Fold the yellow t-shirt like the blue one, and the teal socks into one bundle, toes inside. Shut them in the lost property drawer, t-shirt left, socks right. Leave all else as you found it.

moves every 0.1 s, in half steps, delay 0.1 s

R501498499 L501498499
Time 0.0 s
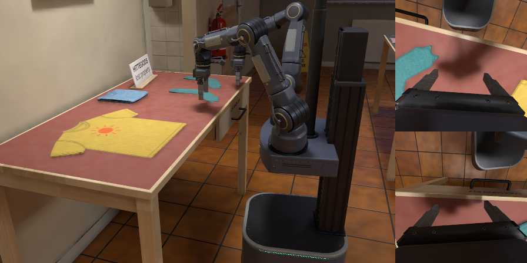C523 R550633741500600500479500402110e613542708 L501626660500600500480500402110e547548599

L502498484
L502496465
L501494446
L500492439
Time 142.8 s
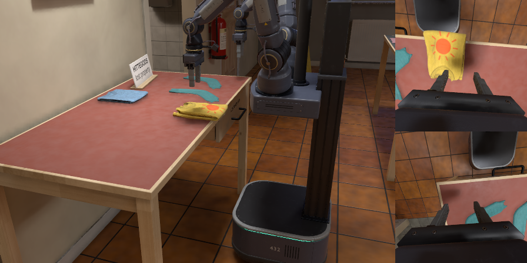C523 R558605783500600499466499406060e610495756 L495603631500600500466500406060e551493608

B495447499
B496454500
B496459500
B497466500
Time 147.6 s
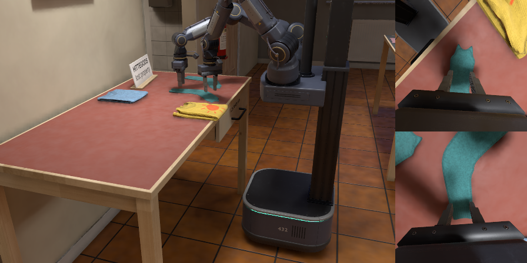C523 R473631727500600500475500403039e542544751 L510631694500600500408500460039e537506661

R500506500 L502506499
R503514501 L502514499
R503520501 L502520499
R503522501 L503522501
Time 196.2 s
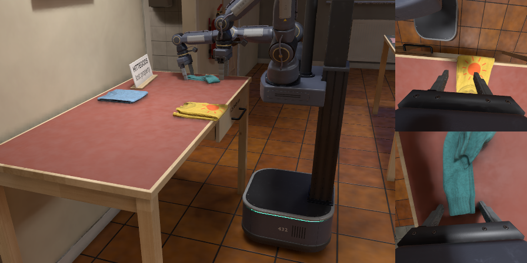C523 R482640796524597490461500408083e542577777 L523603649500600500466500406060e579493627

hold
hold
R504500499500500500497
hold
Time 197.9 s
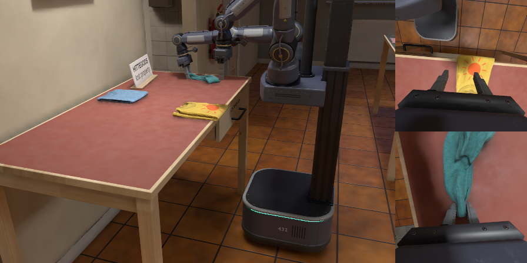C523 R482640796524597490461500408016e542577777 L523603649500600500466500406060e579493627

R504500501
R504500501500500500494
R504500501500500500494
hold
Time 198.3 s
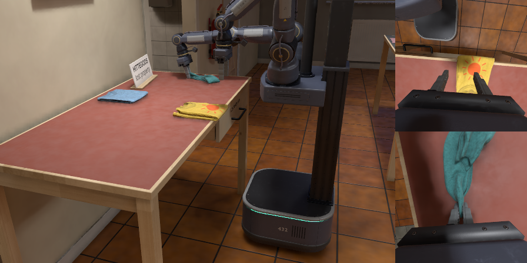C523 R482640796524597490461500408007e542577777 L523603649500600500466500406060e579493627

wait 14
R503494501501502504500e514446533
R504488499503504509500
R508482497504504511500
R511478494507506513500
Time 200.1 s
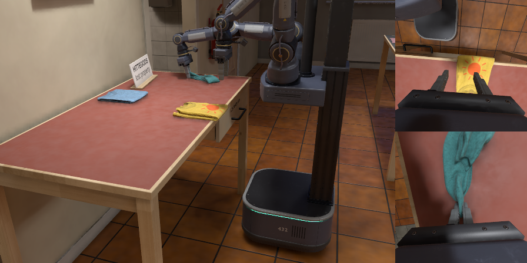C523 R482638796519598491460500409007e546562785 L523603649500600500466500406060e579492627

R512472492508508516500
R514468491509510518500
R517468490509510520500
R519470489509508520500
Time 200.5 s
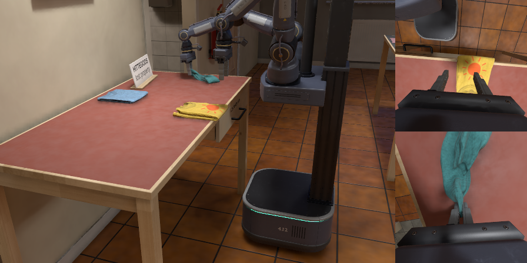C523 R484633794508600496454500411007e554544791 L524603649500600500466500406060e579492627

R519470487510508517500
R520472484510510517500
R520472484510510517500
R522474486510510517500
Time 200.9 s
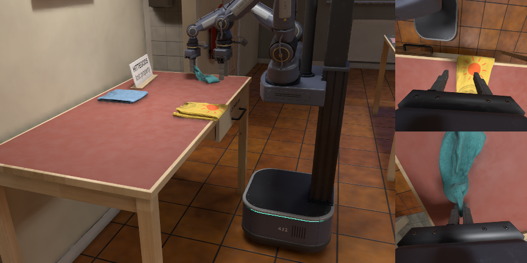C523 R488627792494600504448500414007e561530791 L523603649500600500466500406060e579492627

R524476485510508517500
R524478483510508517500
R524480483510510517500
R524484483512510517500
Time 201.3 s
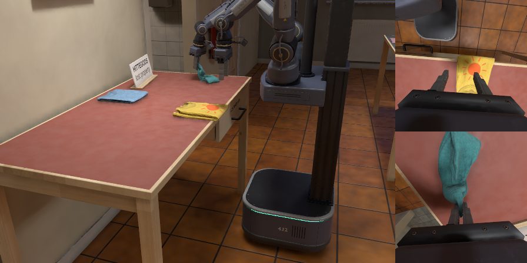C523 R492623788481597512443500418007e568519786 L523603649500600500466500406060e579492627

R526488482514510516500
R526492482514510516500
R524494483515510518500
R524498483515510518500
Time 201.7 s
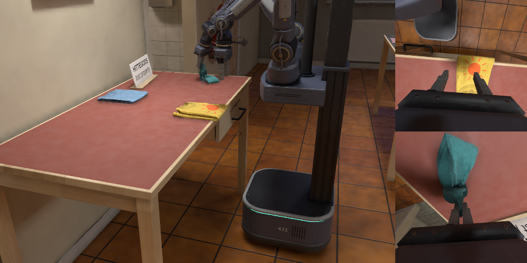C523 R497621785471593524438500422007e570511776 L523603649500600500466500406060e579492627

R526500482514510516500e500478430
R526502484514510516500
R524506485514510516500
R522508484514510516500
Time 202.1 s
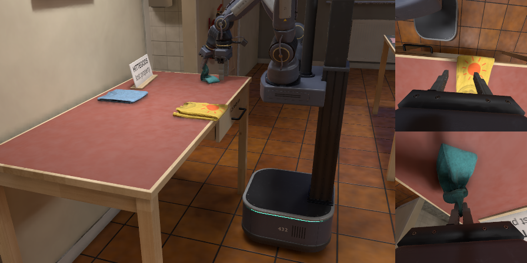C523 R503621781461584537432500427007e569507758 L523603649500600500466500406060e579493627

R522512486514510514500
R523512487514510514500
R521514488516512515500
R519516489517512517500
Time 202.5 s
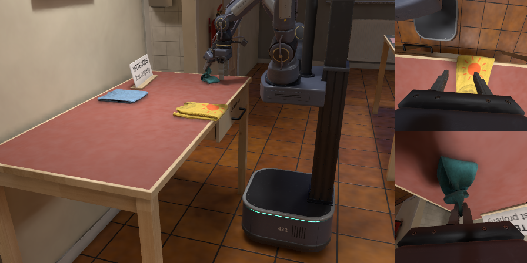C523 R507624778456575548427501431007e566510740 L523603649500600500466500406060e579493627

R515518488516510515500
R515518488514510516500
R516518490516510515500
R514516493515508514500
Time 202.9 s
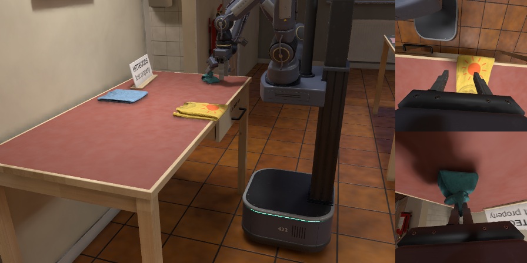C523 R510628775451564560423500437007e561516731 L523603649500600500466500406060e579493627

R513514493517508513500
R509510497512508510500
R506506498506506506500
hold
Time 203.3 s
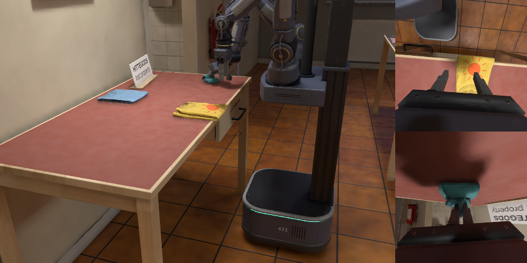C523 R511630774450555567420500440007e558523725 L523603649500600501466500406060e579493627

hold
R503498501500500500500
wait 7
R503500501
R504500499497500499500
R507500495
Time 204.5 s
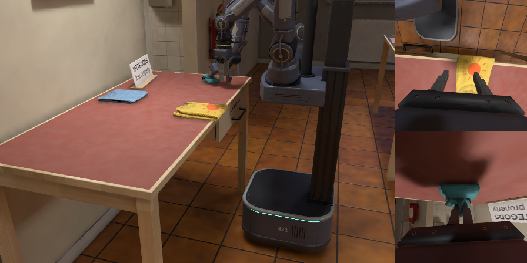C523 R511630774450555567419500441007e558523724 L523603649500600501466500406060e579493627

R509500495497500497500
R508500493497500497518
R506500494
R506500494498500501540
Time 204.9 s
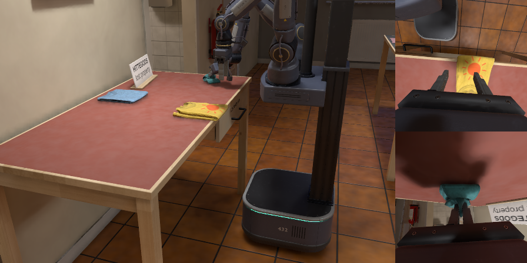C523 R512631773451557566420500441007e559522725 L523603649500600501466500406060e579493627

R507500495498500501540
R507498495500500500540
R507498495500500500539
R507498495500500500540
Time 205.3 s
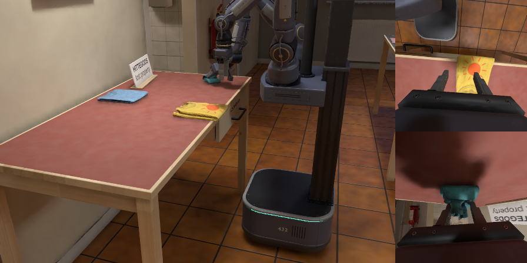C523 R514631771451557566420500441047e560521724 L523603649500600501466500406060e579493627

R507496495497500499540
R507492495497500497532
R504478499492500494500
R503466501487500492500
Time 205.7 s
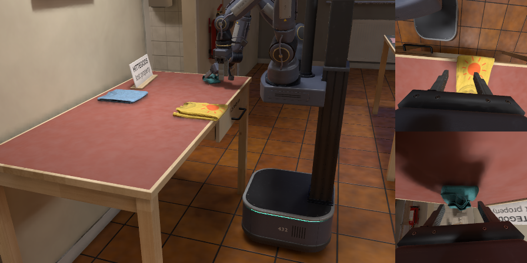C523 R514629770453560564420500440090e562518726 L523603649500600501466500406060e579493627

R501464504485502488500
R501470502485500488500
R498474501483500489500
R499474503480500486500
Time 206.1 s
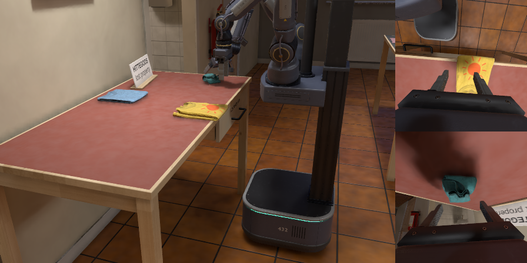C523 R514623770457569558420500441090e568508736 L523603649500600501466500406060e579493627

R499474504478500485500
R501478508478500485504
R500484511477500483500
R499490515476500481508
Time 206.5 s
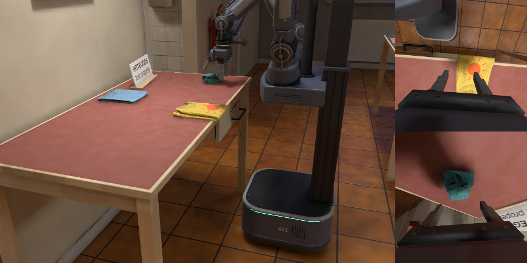C523 R514618771466582546419500441090e574503752 L523603649500600501466500406060e579493627

R499492520474500480500
R500492523474498482507
R502494529474498482500
R503494533474500482504
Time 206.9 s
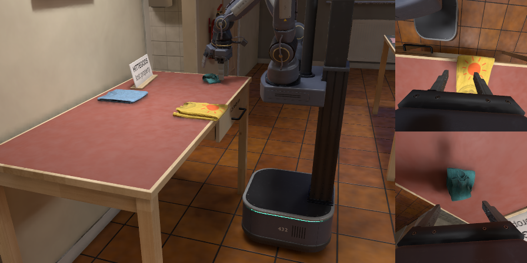C523 R513616776478593530419500441101e577504770 L523603649500600501466500406060e579493627

R501494538474500482500
R501496540477500483503
R503498539478498485500
R503498537480498486500
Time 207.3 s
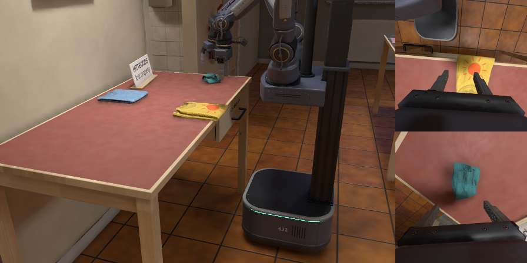C523 R513616785492599510419500441108e579508783 L523603649500600501466500406060e579493627

R502498535483500487500
R502500529486500490500
R502498518492500494500
R503498508
